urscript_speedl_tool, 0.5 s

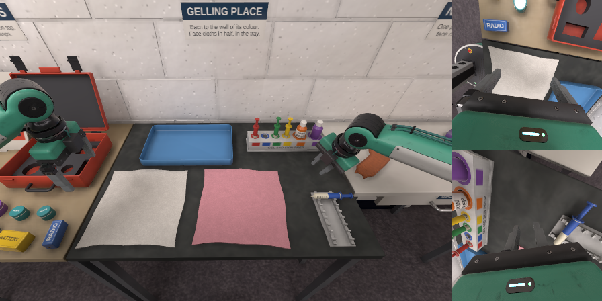R 316 519 455, -13 95 28, 51 30 -81, 30. L -393 420 359, 0 100 0, -1 0 100, 110. Base. Head 0 44. Camera 1386, 0 70 72, 100 0 0

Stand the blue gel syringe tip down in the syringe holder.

speedl(in_tool([-0.009, 0.081, -0.025, -0.15, -0.41, 0.57]), a=5) # right
rq_move(186) # right
speedl(in_tool([0.000, 0.000, 0.000, 0.00, 0.00, 0.00]), a=5) # left
rq_move(0) # left
set_base([0.000, 0.000, 0.000])
set_head([0.00, 0.00])
